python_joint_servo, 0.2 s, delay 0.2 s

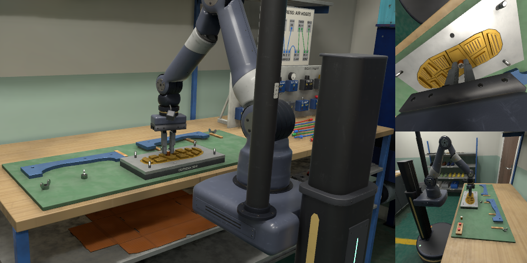R joints -7 34 103 0 44 -159, 444 49 67, 0 0 -100, 24 97 0, 15. Torso joints 522. Base. Camera -616 796 457, 75 -62 -24, -63 -78 4
arm.servo_j([-0.128, 0.593, 1.791, -0.004, 0.760, -2.770])
arm.gripper.move(0.015)
torso.move(0.522)
base.move(0.000, 0.000, 0.000)

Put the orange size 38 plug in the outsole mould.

arm.servo_j([-0.128, 0.606, 1.795, -0.003, 0.743, -2.771])
arm.gripper.move(0.007)
